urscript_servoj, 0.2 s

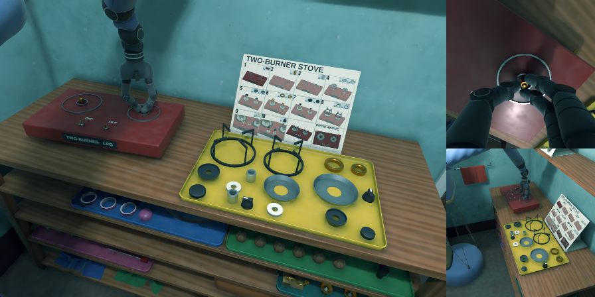R joints 112 1 -145 87 -37 24 -128, 833 17 106, -1 0 -100, 57 -82 0, 1, tips 0 -11 177, 15 17 179, -15 9 178. Torso joints 752. Base. Camera 13 -562 677, 75 24 -61, 33 -94 5
servoj([1.9495, 0.0164, -2.5244, 1.5176, -0.6435, 0.4245, -2.2316])
rq_move(253)
set_thumb([0.000, -0.011, 0.177])
set_index([0.015, 0.017, 0.179])
set_middle([-0.015, 0.009, 0.178])
set_torso([0.752])
set_base([0.000, 0.000, 0.0000])

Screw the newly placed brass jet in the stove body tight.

servoj([1.9490, 0.0165, -2.5253, 1.5169, -0.6429, 0.4249, -2.2320])
rq_move(255)
set_thumb([0.000, -0.009, 0.175])
set_index([0.015, 0.014, 0.177])
set_base([0.000, 0.000, 0.0001])
